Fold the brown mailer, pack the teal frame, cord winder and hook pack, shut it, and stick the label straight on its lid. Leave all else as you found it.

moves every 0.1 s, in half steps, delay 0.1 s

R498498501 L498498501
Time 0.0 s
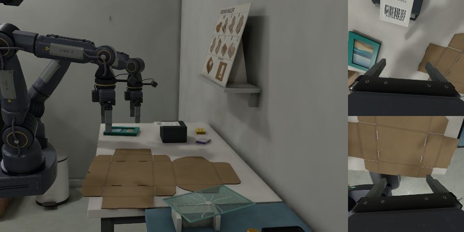C514 R447583552500600500529500404110e369514548 L460600652500600500529500404110e387527676

B500496498
B500487494
B501475489
B501462484
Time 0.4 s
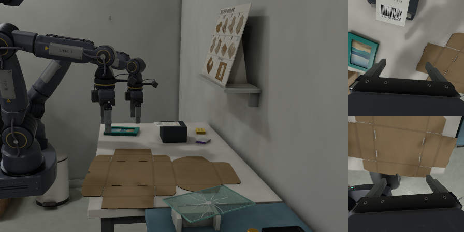C514 R447583546500600500527500404110e370514543 L462600646500600500528500404110e389527671

B501450479
B500443475
B500436472
B500433470
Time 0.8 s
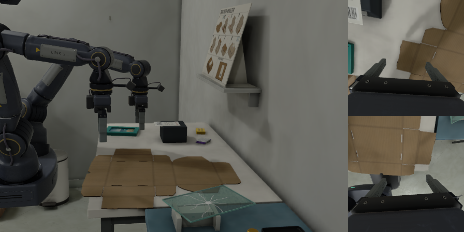C514 R448583521500600500522500402110e371514526 L469600620500600500522500402110e396527653

B501432470
B501436472
B500441474
B500448477
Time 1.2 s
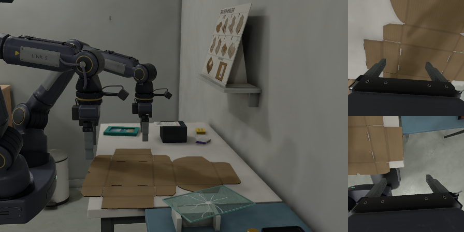C514 R448583485500600500513500401110e370514497 L476600582500600500514500401110e407527621

B501458481
B501470487
B500483492
hold
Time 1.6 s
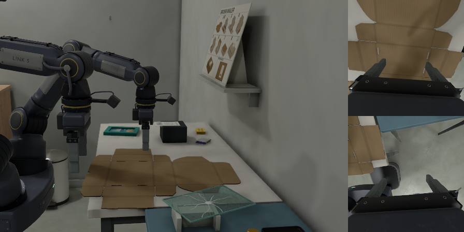C514 R445583465500600500509500400110e368514478 L479600560500600500509500400110e412527600

hold
hold
hold
hold
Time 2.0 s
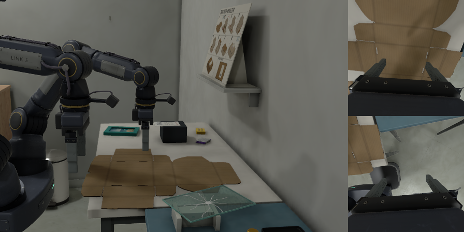C514 R445583464500600500508500400110e368514476 L479600559500600500509500400110e412527598

hold
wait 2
R498496501 L498496501
Re500514500 Le497512499
Re498526501 Le497524499
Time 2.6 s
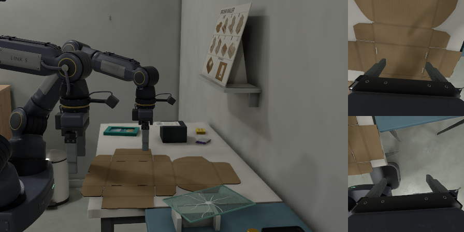C514 R445583464500600500508500400110e368514476 L479599559500600500509500400110e412527598

Re497536499 Le496532501
Re499534498 Le496532501
R497498502e500534500 L497498502e497530499
Re500528500 Le497526499
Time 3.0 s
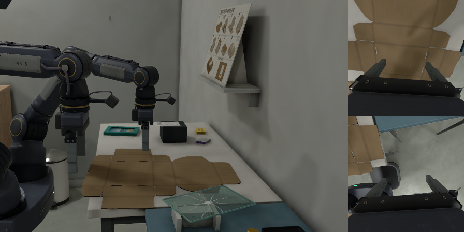C514 R445583464500600500508500400110e368521476 L479599559500600500509500400110e411532598

R498500501 L498500501
Re503510501 Le502510499
hold
hold
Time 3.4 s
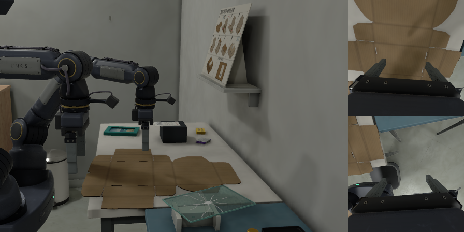C514 R445583464500600500508500400110e368525476 L479600559500600500508500400110e411536598

hold
hold
R491506530500484500460 L497506514
R483514559500468500460 L496512524
R475520583500452500460 L495518532
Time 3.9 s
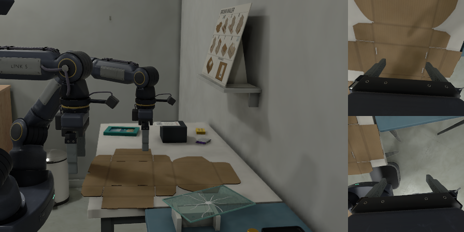C514 R445584466500600500512500401110e367525476 L479600559500600500508500400110e411536598

R471524595500446500460 L496520534
R471526602500440500460 L495522537
R470526608500438500460 L496524541
R470526608502438499460 L496528541
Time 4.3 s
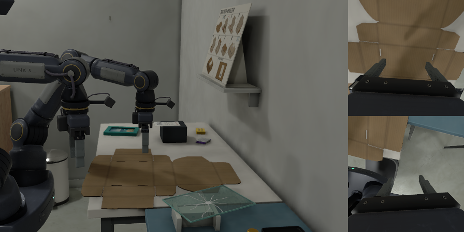C514 R440589484500600500547500412070e362526475 L478604566500600500509500400110e409535602

R470528608502438499460 L496532541
R469528606500438500460 L495536537
R468528609500436500460 L496540531500502500500
R470528608500438500468 L497540521
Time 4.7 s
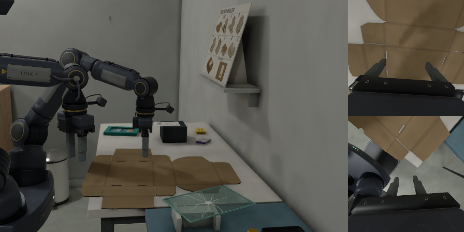C514 R434595506500600499581500441031e363526474 L478611574500600500509500400110e409535607

R472528607503438501500 L498540511
R473530601503440501500 L498536501
R474536596500442500500 L499532498
R479550588500452500500 L498528497
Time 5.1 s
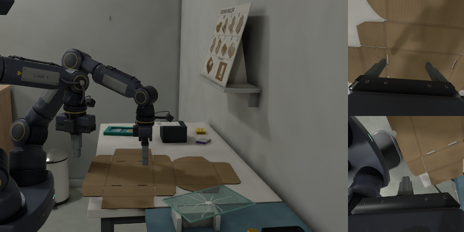C514 R427602531500600500599500488000e375525478 L478620577500600500508500400110e411536607

R488564573503468501500 L499522498
R494574549503486501500 L499518498
R499576532 L499516498
R502564518 L494522499
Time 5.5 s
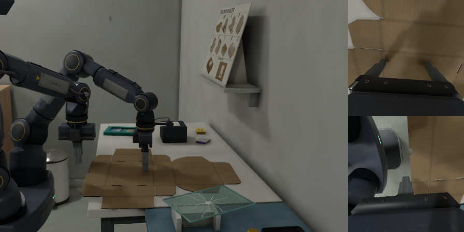C514 R425614543500600500600500508000e385524483 L478625576500600500508500400110e412537607

R502546511 L494524499
R502526506 L493524500
hold
R500500500
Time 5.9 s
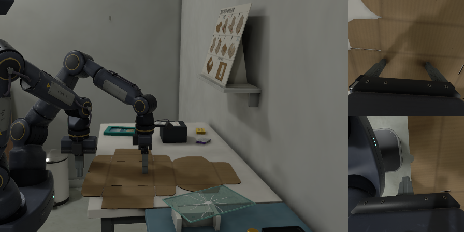C514 R425624546500600500600500508000e393525488 L478626576501600500508500400110e412537607

hold
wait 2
R500496500
hold
hold
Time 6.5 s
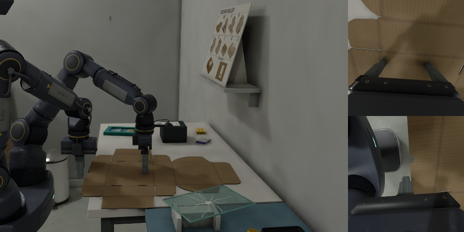C514 R426624546500600500600500507000e393525488 L478626576501600500508500400110e412537607

R498498501
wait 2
R497506499499498498500
R496512498
R497514499
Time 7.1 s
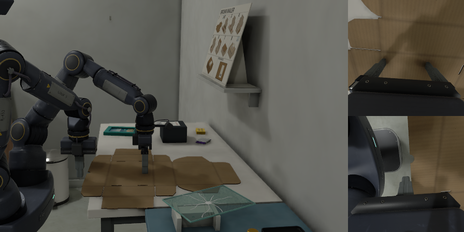C514 R425625546500600500600500508000e393525488 L478626576501600500508500400110e412537607

R500510500
R507506500
R514500500
R513490501
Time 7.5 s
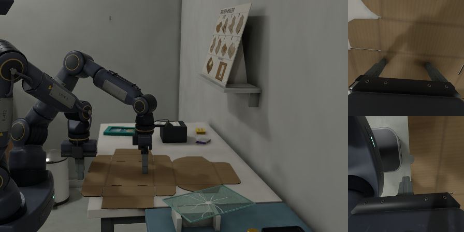C514 R426627546500600500600500508000e394525489 L478626576501600500508500400110e412537607

R506480501
R508470502
R513466501
R518462502
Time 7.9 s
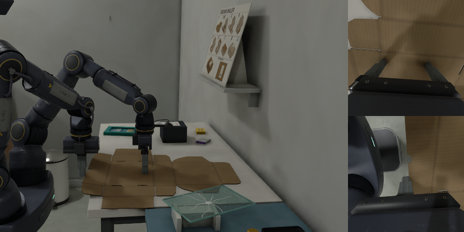C514 R428623546500600499600500508000e394525488 L478626576501600500508500400110e412537607

R524462504
R532462505
R537466505
R540474507 L493524500
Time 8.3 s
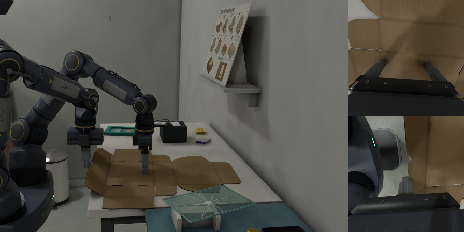C514 R431616546499600499600501508000e392525487 L478626576501600500508500400110e412537607

R543484508
R550496508
R558506508
R562516507
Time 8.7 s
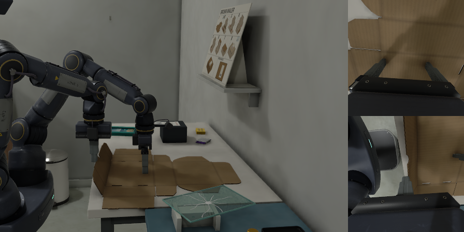C514 R439611547499600499600501508000e395526488 L478626576501600500508500400110e412537607

R561518506
R555520504
R550526503
R543534503
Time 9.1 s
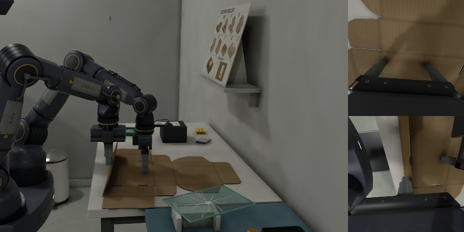C514 R452615548500600500600500508000e405529493 L478626576501600500508500400110e412537607

R528532503500502500500
R493510500500510500500
R458486494500518500500
R435480488500526500500
